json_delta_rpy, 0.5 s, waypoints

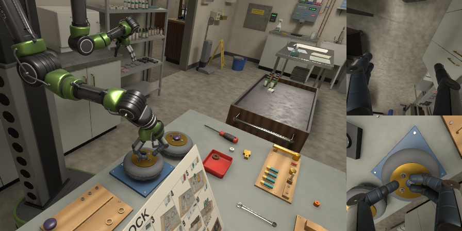R 611 -220 89, 0 0 -100, -83 -55 0, 18, tips 0 -18 129, 12 17 131, -12 17 131. L 166 550 194, 4 13 -99, -98 17 -1, 126, tips 0 75 145, 12 -74 147, -12 -74 147. Base. Camera 781 -837 648, -14 85 -50, 97 23 12

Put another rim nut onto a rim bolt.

{"right": {"position": {"x": -20.8, "y": -20.4, "z": 25.0}, "rotation": {"roll": 0.0, "pitch": 0.1, "yaw": 11.2}, "thumb": {"thumb_x": 0.0, "thumb_y": -1.2, "thumb_z": 0.8}, "index": {"index_x": 0.0, "index_y": -0.1, "index_z": 0.1}, "middle": {"middle_x": 0.0, "middle_y": 0.3, "middle_z": -0.5}}, "left": {"position": {"x": 0.1, "y": -0.2, "z": 0.1}}, "base": {"forward": 0.7, "left": 0.4, "turn_left": 0.0}}
